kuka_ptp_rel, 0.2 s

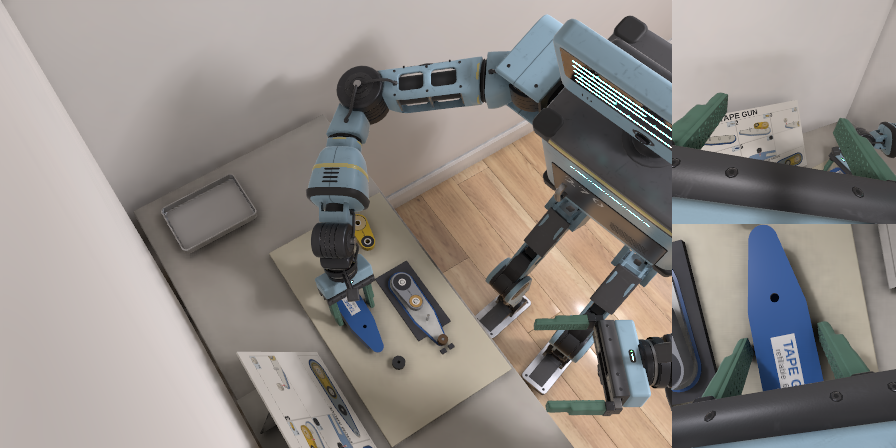R joints 92 52 -85 91 -88 59 -44, 537 -246 27, 10 40 -91, 98 -21 1, 68. L joints 80 32 -18 129 -125 68 15, 515 118 480, 72 -69 -7, -69 -71 -11, 110. Torso joints 423. Base. Camera 911 126 1444, -31 -34 -89, -73 69 -2

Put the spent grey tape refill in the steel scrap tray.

R: PTP_REL {A1 0.96, A2 0.62, A3 0.45, A4 1.28, A5 0.22, A6 1.14, A7 0.88}
L: PTP_REL {A1 0.02, A2 0.00, A3 0.01, A4 0.07, A5 -0.01, A6 0.04, A7 0.06}
